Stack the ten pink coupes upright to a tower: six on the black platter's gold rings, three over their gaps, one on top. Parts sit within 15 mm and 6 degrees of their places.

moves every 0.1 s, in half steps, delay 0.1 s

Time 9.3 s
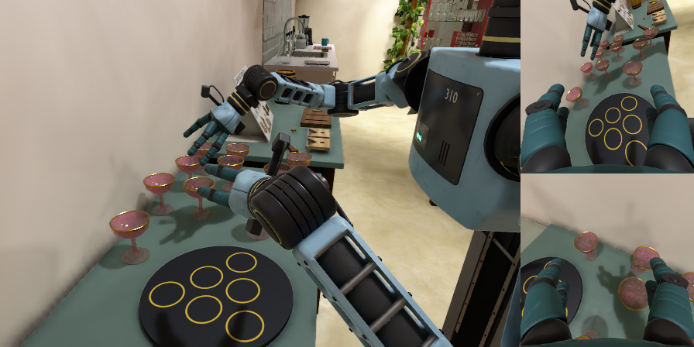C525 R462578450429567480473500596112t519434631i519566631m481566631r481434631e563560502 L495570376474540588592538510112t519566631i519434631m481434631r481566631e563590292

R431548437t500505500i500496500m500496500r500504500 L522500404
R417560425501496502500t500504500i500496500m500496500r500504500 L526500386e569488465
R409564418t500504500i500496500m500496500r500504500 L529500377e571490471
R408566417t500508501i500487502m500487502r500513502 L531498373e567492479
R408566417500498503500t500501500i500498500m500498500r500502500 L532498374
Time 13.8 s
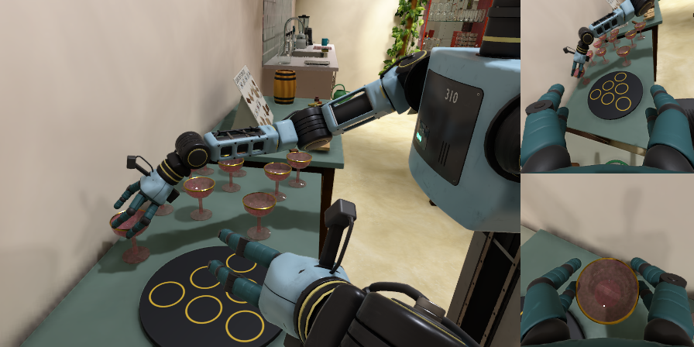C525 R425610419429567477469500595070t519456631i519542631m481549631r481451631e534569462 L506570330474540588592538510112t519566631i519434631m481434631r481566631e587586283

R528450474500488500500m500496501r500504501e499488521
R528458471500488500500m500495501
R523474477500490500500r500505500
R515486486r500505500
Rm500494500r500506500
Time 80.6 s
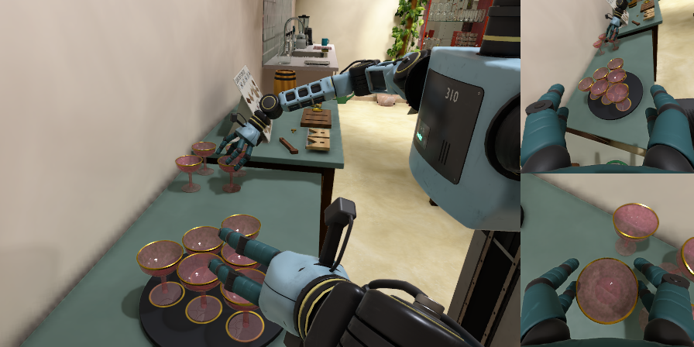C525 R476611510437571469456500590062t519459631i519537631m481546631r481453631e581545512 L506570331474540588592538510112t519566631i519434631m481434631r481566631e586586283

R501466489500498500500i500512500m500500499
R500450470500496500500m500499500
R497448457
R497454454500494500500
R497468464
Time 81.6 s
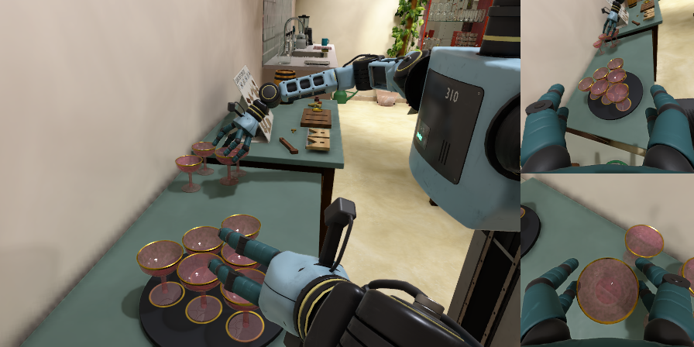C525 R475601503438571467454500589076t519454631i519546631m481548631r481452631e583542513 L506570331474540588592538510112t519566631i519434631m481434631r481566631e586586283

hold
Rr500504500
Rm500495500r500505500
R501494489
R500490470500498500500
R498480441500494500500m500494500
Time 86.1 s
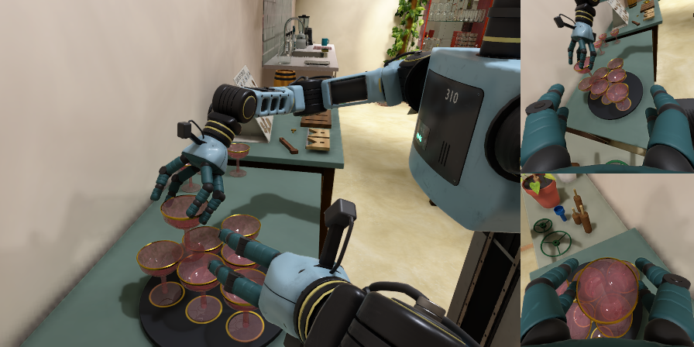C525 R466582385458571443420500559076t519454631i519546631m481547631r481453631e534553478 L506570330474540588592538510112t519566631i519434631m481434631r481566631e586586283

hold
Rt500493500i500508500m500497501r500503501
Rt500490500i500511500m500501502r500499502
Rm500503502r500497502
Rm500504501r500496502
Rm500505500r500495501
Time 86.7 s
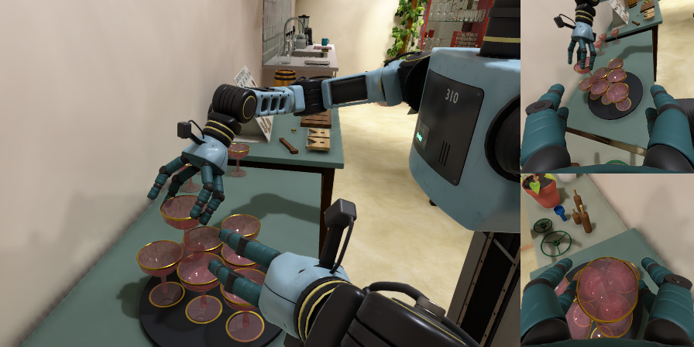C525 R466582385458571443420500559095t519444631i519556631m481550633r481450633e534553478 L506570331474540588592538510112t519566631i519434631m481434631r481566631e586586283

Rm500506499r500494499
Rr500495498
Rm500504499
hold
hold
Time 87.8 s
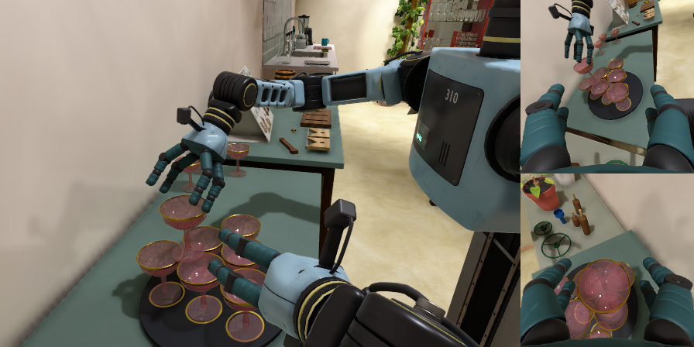C525 R465574390455571445422500563096t519444631i519556631m481556632r481444631e535550482 L506570330474540588592538510112t519566631i519434631m481434631r481566631e586586283

R482482627498528501500
R481498633500530500500
R481512633500532500500
R481522633501534502500
R480530631500536503500
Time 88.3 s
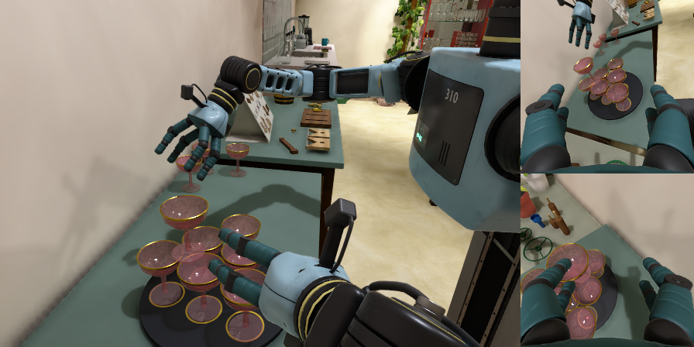C525 R461571413446570453434500575096t519444631i519556631m481556632r481444631e544548493 L506570331474540588592538510112t519566631i519434631m481434631r481566631e586586283

R482536630500536503500
R481538629500538503500e552498538
R481540629501538502500
R481542629501538502500
R481544629501538502500
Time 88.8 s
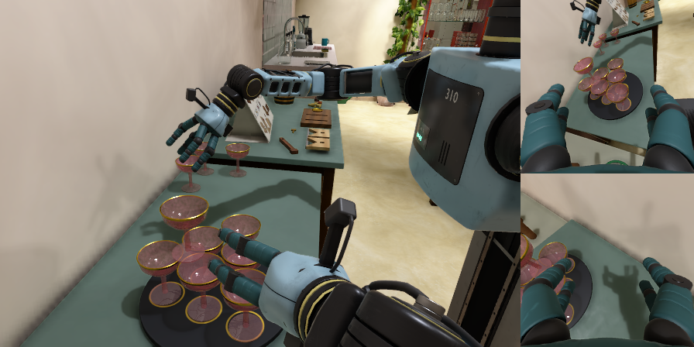C525 R456579443434569470458499591096t519444631i519556631m481556632r481444631e556548503 L506570331474540588592538510112t519566631i519434631m481434631r481566631e586586283

R482542627500538503500
R482542627500538503500
R482540627500538503500
R481540629501536502500
R482540627501536502500e512500506
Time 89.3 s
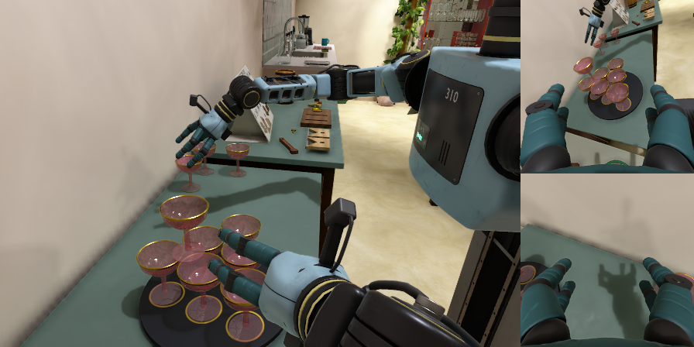C525 R451588469427568488483500599096t519444631i519556631m481556632r481444631e562549506 L506570331474540588592538510112t519566631i519434631m481434631r481566631e586586283

R481540629501534502500
R482540630500534503500
R481538626498532501500
R484538616498528501500
R485536602501524502500
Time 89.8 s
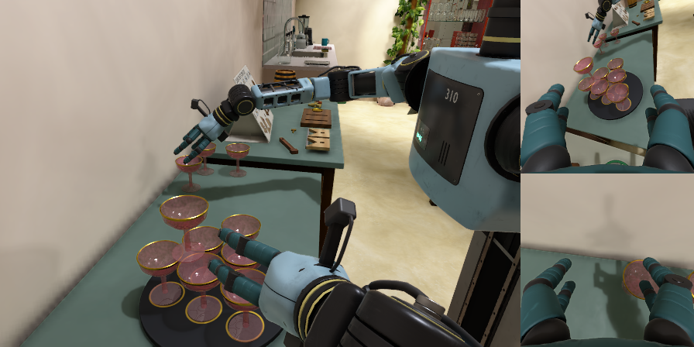C525 R447596493426567503505500600096t519444631i519556631m481556632r481444631e563550506 L506570331474540588592538510112t519566631i519434631m481434631r481566631e586586283

R488530580501518502500
R490522556501512502500
R494514532
hold
hold
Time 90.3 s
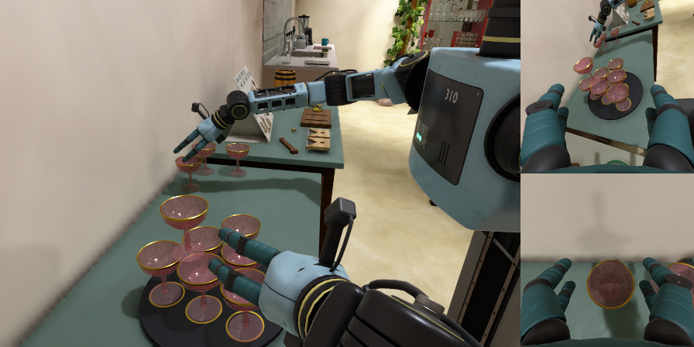C525 R445602510426567512517500599096t519444631i519556631m481556632r481444631e561552504 L506570331474540588592538510112t519566631i519434631m481434631r481566631e586586283

hold
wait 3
R502498496
hold
hold
hold
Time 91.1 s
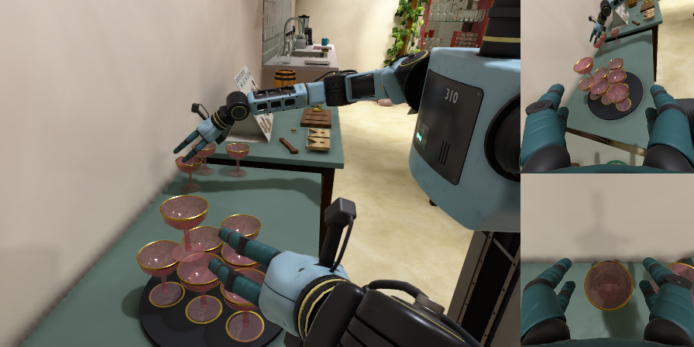C525 R444602510426567513517500599096t519444631i519556631m481556632r481444631e561553504 L506570331474540588592538510112t519566631i519434631m481434631r481566631e586586283

hold
R496516501500502500500
R491534505
R488546504
R487544503502502499500
R491530502
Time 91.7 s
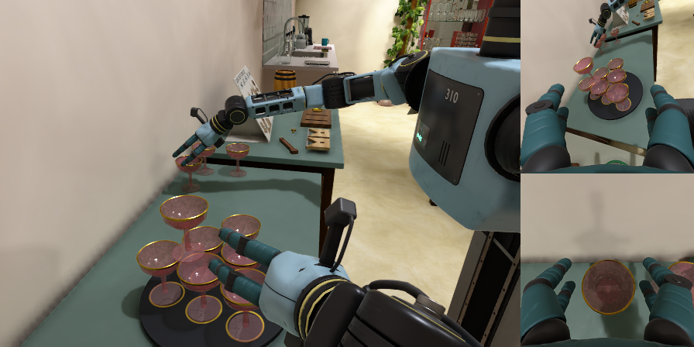C525 R443608510427567513518500598096t519444631i519556631m481556632r481444631e558555501 L506570331474540588592538510112t519566631i519434631m481434631r481566631e586586283

hold
hold
hold
hold
Rt500506500i500495500m500495500r500506500
Rt500501500i500499500m500499500r500502500
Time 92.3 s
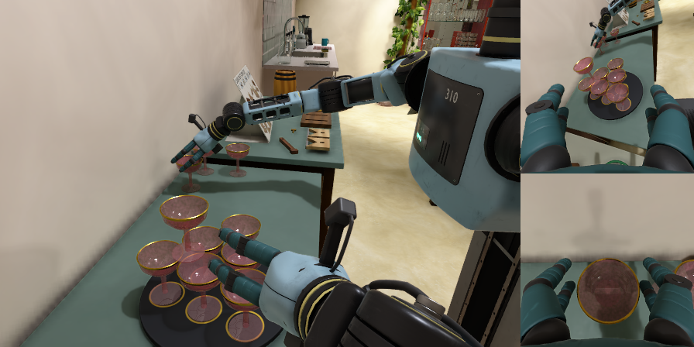C525 R442611511427567514518499598096t519444631i519556631m481556632r481444631e557556500 L506570331474540588592538510112t519566631i519434631m481434631r481566631e586586283

Rt500506501i500491501m500491501r500509501
Rt500505500i500496500m500496500r500505500
Rt500504500
Rt500503499i500498499m500498499r500503499
Rt500503499i500497499m500502499
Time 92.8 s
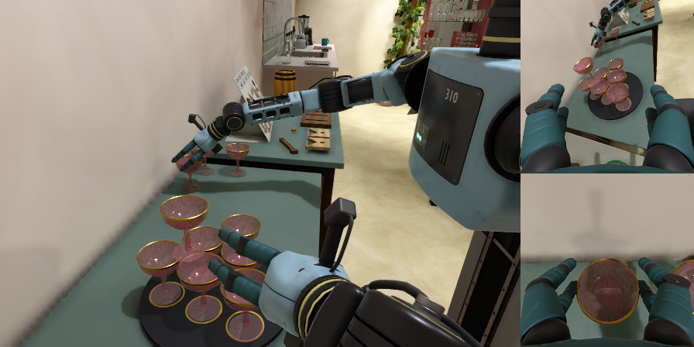C525 R442611511427567514518499598081t519452631i519549631m481550631r481451631e557556500 L506570331474540588592538510112t519566631i519434631m481434631r481566631e586586283

Rt500501500i500500499m500500499r500501500
Rt500505501i500492501m500491501r500509501
Rt500509501i500485501m500482501r500517501
Rt500511500i500482500m500480501r500519500
R502486499t500497500i500503500m500497500r500500499
R505474496t500493499i500509499m500496499
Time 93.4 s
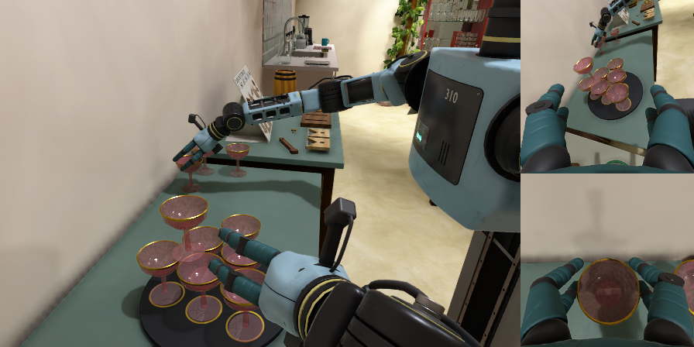C525 R442610511427567514518499598057t519461632i519535632m481549631r481454631e557556500 L506570331474540588592538510112t519566631i519434631m481434631r481566631e586586283

R511458479498498501500e511480514
R519452460500494500500m500495499r500501500e520476520
R522454450500494500500t500499500m500495500r500502501
R522466453500494500500m500495501r500503501
R514478469m500495501r500504501
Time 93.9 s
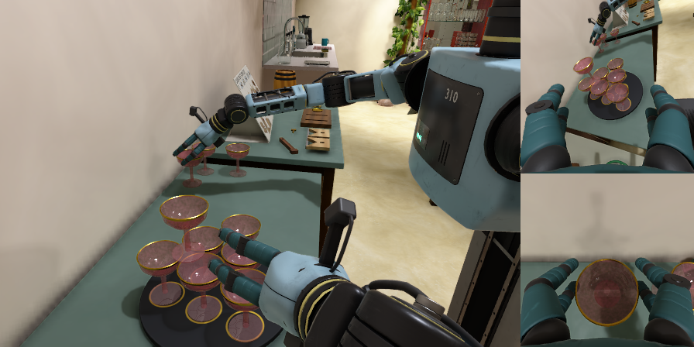C525 R444603505427567512516499599076t519454631i519546631m481548630r481450631e560553503 L506570331474540588592538510112t519566631i519434631m481434631r481566631e586586283

R508490484m500494501r500505501
Rr500506501
hold
Rm500494501r500507501
Rr500507500
R507494489500498500500m500493501r500508500
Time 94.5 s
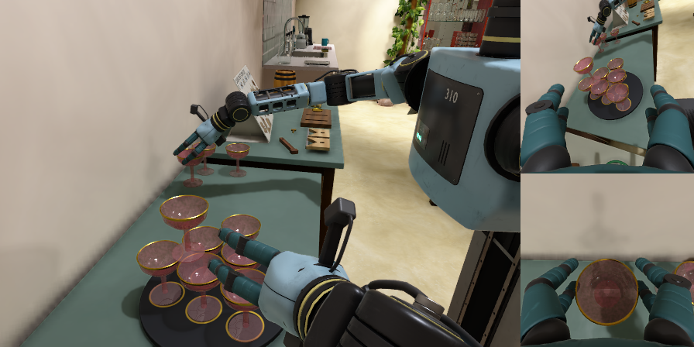C525 R445601502426567511515500599076t519453631i519546631m481548631r481451631e561552504 L506570331474540588592538510112t519566631i519434631m481434631r481566631e586586283

R514488472500496500500
R526478445500494500500m500492500
R536468416500490500500m500491500r500507500
R545460392500488500500
R551454380500484500500m500490500r500508500
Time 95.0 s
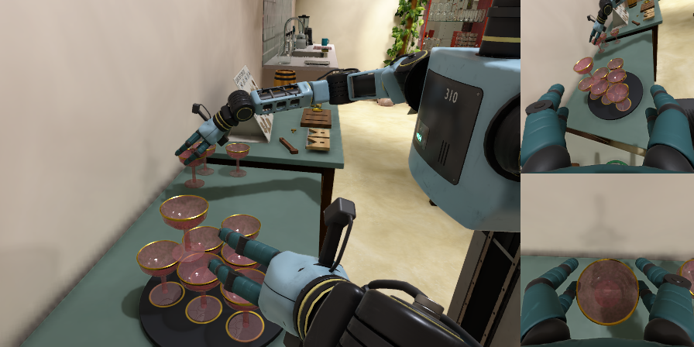C525 R449598492426567508511500599076t519453631i519546631m481548631r481452631e564551506 L506570331474540588592538510112t519566631i519434631m481434631r481566631e586586283

R555452374500484500500
R557454370499482498500r500508501e504486505
R557454370499482498500m500490500r500509501
R557454370497480500500
R557454370498478501500m500489500
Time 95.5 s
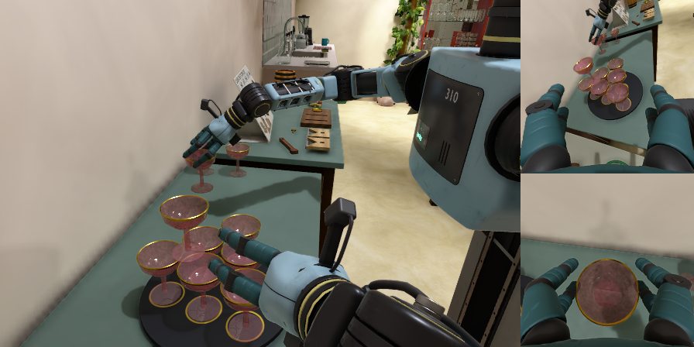C525 R460589467426567500500499600076t519453631i519546631m481548631r481452631e566549507 L506570331474540588592538510112t519566631i519434631m481434631r481566631e586586283

R554452370500478500500r500510501
R554452370500478500500
R554454370499478498500
R557456370499478498500m500488501r500511501e452504474
R557458370499478498500e444504467
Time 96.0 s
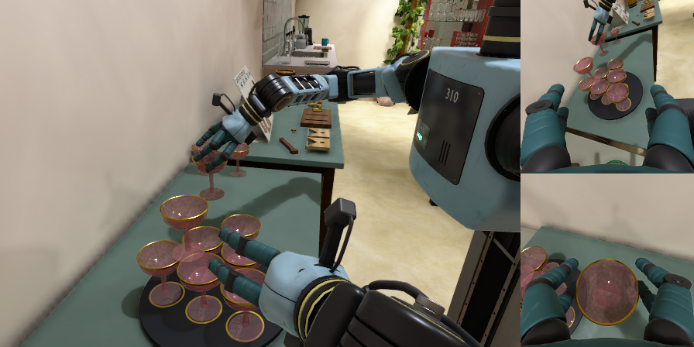C525 R470580443426567490486499599076t519453631i519546631m481548631r481452631e561550505 L506570331474540588592538510112t519566631i519434631m481434631r481566631e586586283

R557460370500480500500e437508458
R559464371500480500500m500487500r500511500e434510450
R559468371500480500500e430510443
R559474371500480500500r500512500e429510434
R558482369497480500500m500486500e429512421
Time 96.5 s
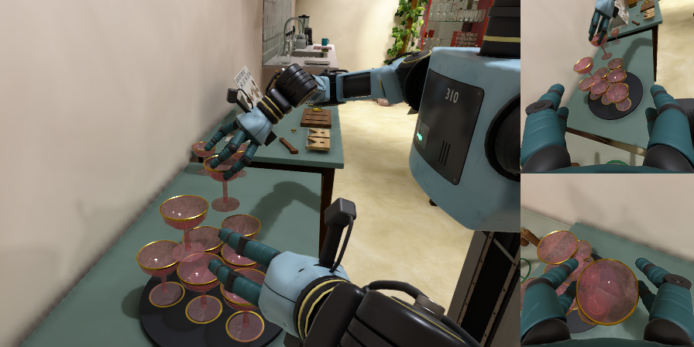C525 R482572413429567479471499596076t519453631i519546631m481548631r481453631e546552493 L506570331474540588592538510112t519566631i519434631m481434631r481566631e586586283

R554490367497482500500e429514408
R543502366499482498500e433514403
R527512371500484500500e441516397
R510522386500486500500m500485500r500512500e455516409
R498526408498490501500e469514428
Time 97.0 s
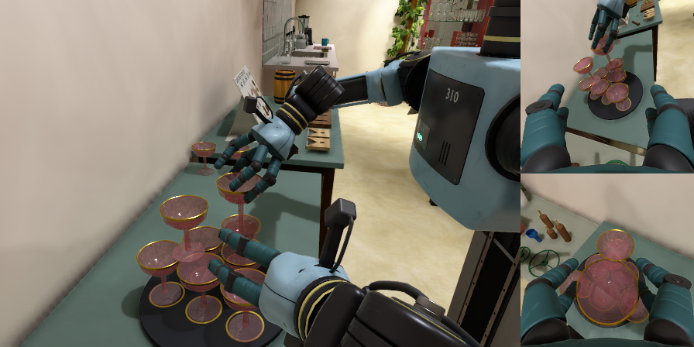C525 R490572386432567470460500592076t519453631i519546631m481548631r481453631e532555474 L506570331474540588592538510112t519566631i519434631m481434631r481566631e586586283

R488528441498492501500r500513500
R481528472
R480528493m500484499
R484528502
R491526505
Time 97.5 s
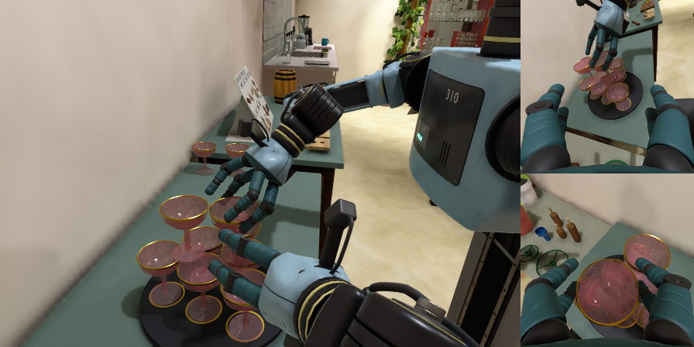C525 R487578376433567468456500590076t519453631i519546631m481548631r481453631e531558468 L506570331474540588592538510112t519566631i519434631m481434631r481566631e586586283

R495520504m500484499
R500514503m500483499
Rr500514501
Rm500483500
R502500503
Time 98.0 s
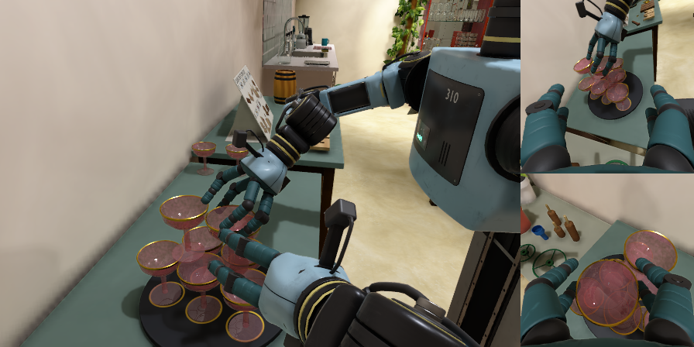C525 R486581376433567467456500590076t519453631i519546631m481547631r481453631e531559469 L506570330474540588592538510112t519566631i519434631m481434631r481566631e586586283

Rm500483500
Rr500515500
Rm500482500
hold
R502498503r500515500
R502498506
Rm500481500
R502500503r500515500
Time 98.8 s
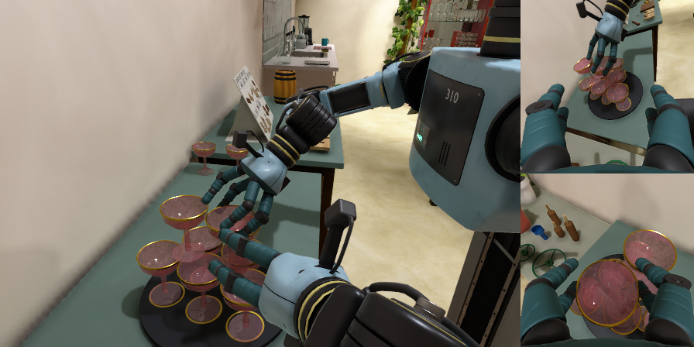C525 R486582377433567467456500590076t519453631i519546631m481547631r481453631e532559469 L506570330474540588592538510112t519566631i519434631m481434631r481566631e586586283

Rr500516500
hold
Rm500480500
Rt500494500i500506500m500486501r500510501
Rt500490500i500511500m500492503r500504503
Ri500510500m500494503r500502503
Rm500496503r500501503
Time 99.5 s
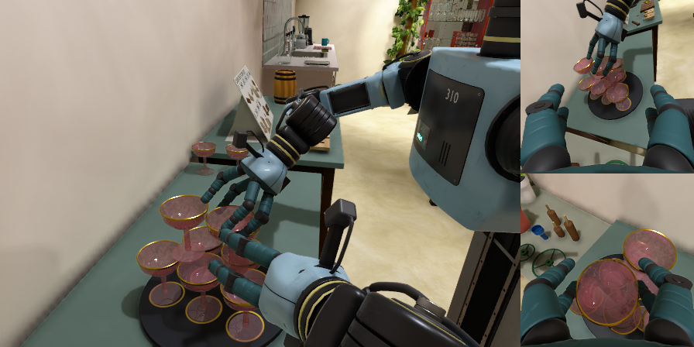C525 R486582376433567467456500590092t519445631i519554631m481548633r481451632e532559469 L506570330474540588592538510112t519566631i519434631m481434631r481566631e586586283

Rm500497501r500501501
Rm500499501r500500501
Rm500501500r500499500
R501500502m500502499r500498499
Rm500503499r500498499
Rm500506498r500496498
Rm500506498r500496498
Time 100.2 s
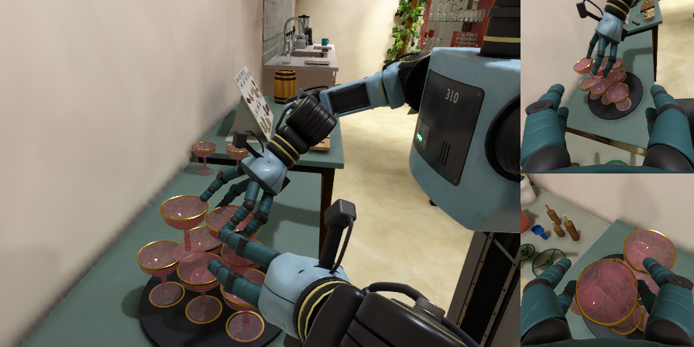C525 R486582376433567467456500590096t519444631i519556631m481551633r481447632e532559469 L506570330474540588592538510112t519566631i519434631m481434631r481566631e586586283

hold
Rm500503499r500498499
R501490502
R501472502r500499500
R502454516500502500500m500501500
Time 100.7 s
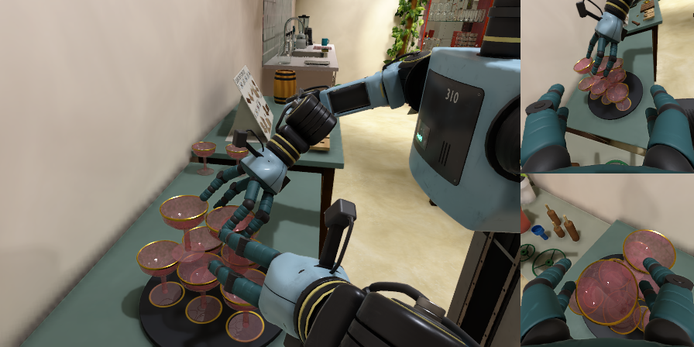C525 R486580377433567467456500590096t519444631i519556631m481556631r481444631e531559469 L506570330474540588592538510112t519566631i519434631m481434631r481566631e586586283

R502442539500506500500e498470524
R501442573500512500500e511470547
R498452602500516500500e528474572
R497470624500518500500e546482589
R497486634500520500500e559486596
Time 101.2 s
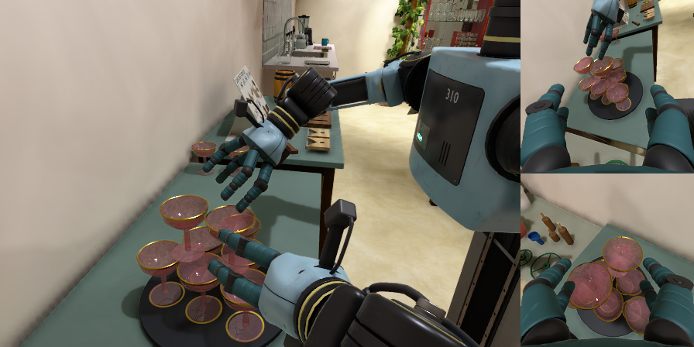C525 R486570391431567472463500593097t519444631i519556631m481557631r481443631e535554479 L506570330474540588592538510112t519566631i519434631m481434631r481566631e586586283

R496500639500522500500e572488596
R498512641500524500500e582492593
R498518641502524499500e588488588
R499524640503524500500e594482582
R498528638503526500500
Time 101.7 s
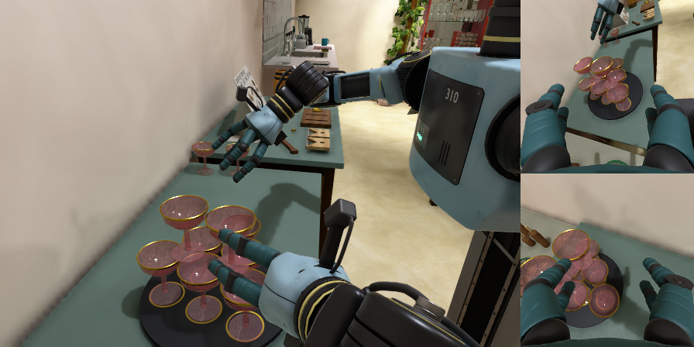C525 R484572419428567483478501598097t519444631i519556631m481557631r481443631e551551499 L506570331474540588592538510112t519566631i519434631m481434631r481566631e586586283

R500530637500526500500
R500530637500526500500
R501532636502526499500
R500532634503528500500
R500534634503528500500
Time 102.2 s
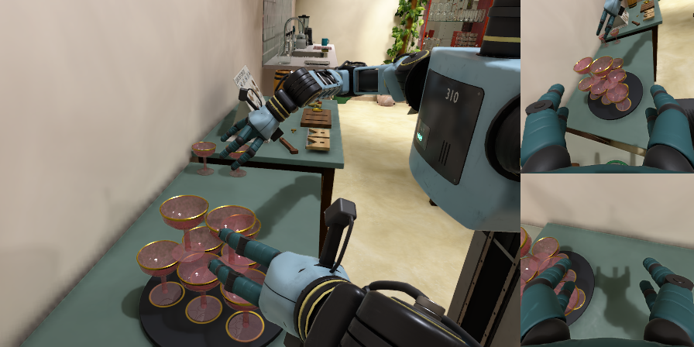C525 R484578445426567495494501600097t519444631i519556631m481557631r481443631e568547508 L506570331474540588592538510112t519566631i519434631m481434631r481566631e586586283

R500534634500528500500
R500534637500528500500
R500532637500528500500
R501532636502526499500
R501532636502526499500
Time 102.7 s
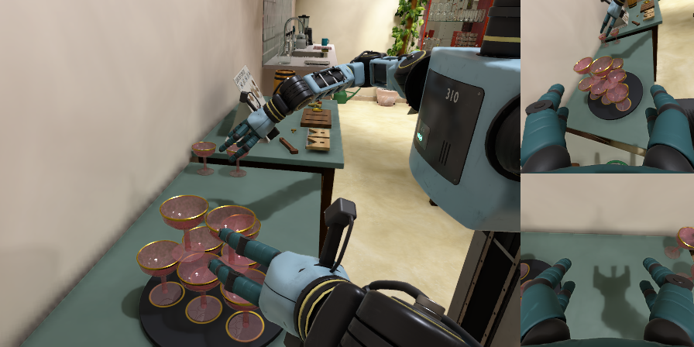C525 R483585473426567509513501599097t519444631i519556631m481557631r481443631e583540513 L506570331474540588592538510112t519566631i519434631m481434631r481566631e586586283

R501530636501526502500
R501530636501526502500
R501528636501526502500
R501528636500524500500
R501528636500524500500
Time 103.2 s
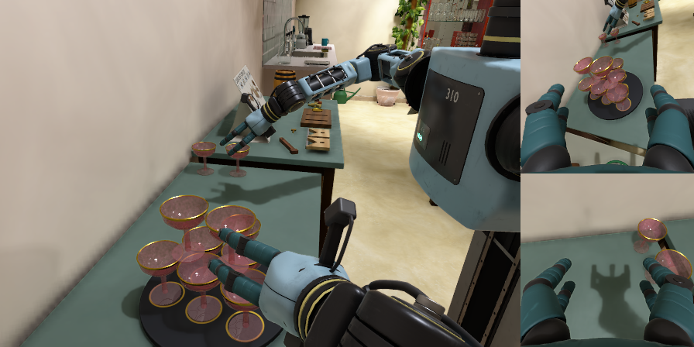C525 R483593504430567524532501595097t519444631i519556631m481557631r481443631e591534514 L506570331474540588592538510112t519566631i519434631m481434631r481566631e586586283

R501528636502524499500
R501528636503522500500
R501530628503520500500
R502532617501518502500
R502528597500514500500
